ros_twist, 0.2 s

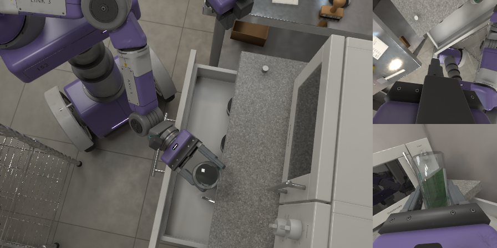R 634 84 231, 96 23 16, 27 -93 -24, 60. L 378 295 371, 0 0 -100, 0 -100 0, 0. Camera 675 -11 1040, -22 14 -97, 56 83 0

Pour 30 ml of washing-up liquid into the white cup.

right_twist: {linear: {x: -0.008, y: 0.020, z: -0.001}, angular: {x: -0.20, y: -0.06, z: 0.00}}
right_gripper: {position: 0.050}
left_twist: {linear: {x: 0.000, y: 0.000, z: 0.000}, angular: {x: 0.00, y: 0.00, z: 0.00}}
left_gripper: {position: 0.000}
